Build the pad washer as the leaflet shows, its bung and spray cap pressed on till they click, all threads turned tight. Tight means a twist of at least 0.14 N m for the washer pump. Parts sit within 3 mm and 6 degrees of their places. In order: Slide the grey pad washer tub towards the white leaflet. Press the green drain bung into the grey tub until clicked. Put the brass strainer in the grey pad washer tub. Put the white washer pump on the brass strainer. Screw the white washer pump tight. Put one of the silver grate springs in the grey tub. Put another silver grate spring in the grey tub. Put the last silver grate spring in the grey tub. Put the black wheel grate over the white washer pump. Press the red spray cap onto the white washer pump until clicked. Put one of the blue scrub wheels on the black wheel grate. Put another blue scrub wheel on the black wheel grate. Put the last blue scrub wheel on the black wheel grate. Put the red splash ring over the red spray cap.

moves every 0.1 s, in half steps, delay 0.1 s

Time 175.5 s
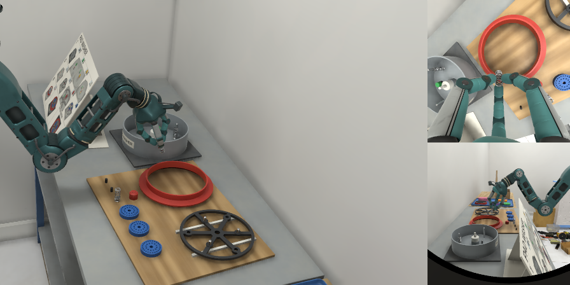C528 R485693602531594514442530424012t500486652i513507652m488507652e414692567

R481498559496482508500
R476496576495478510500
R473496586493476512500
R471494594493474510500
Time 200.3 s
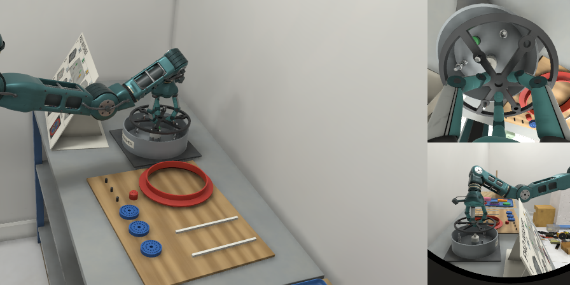C528 R481703656500600499545499411031t500476651i520512651m479512652e439666604

R495520512
hold
R500500500
hold
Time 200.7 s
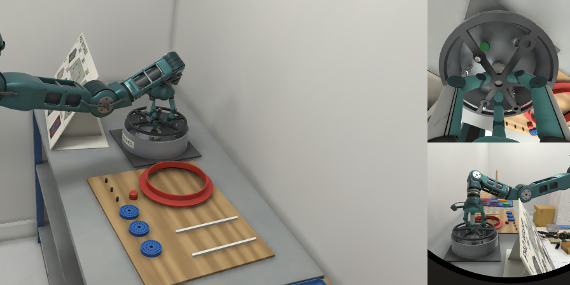C528 R480706659500600500548500412031t500476651i520512651m479512652e439667604

R500500500
R500504498500498500500
R498514498
R498518498
R500514498
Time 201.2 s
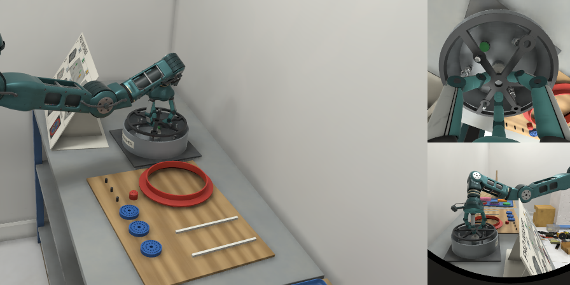C528 R480709659500600500548500412031t500476651i520512651m479512652e438668604

R500512500
R500516500
R500520500
R500522500
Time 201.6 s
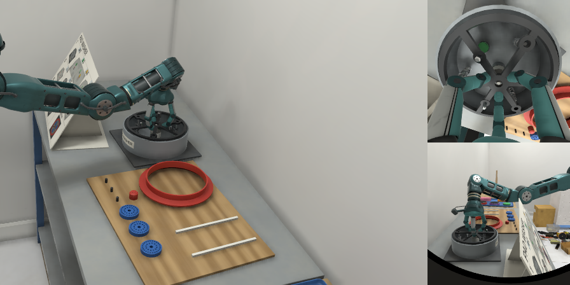C528 R480712659500600500548500412031t500476651i520512651m479512652e438669604

R500516500
hold
hold
Rt500522489i470484481m531482479
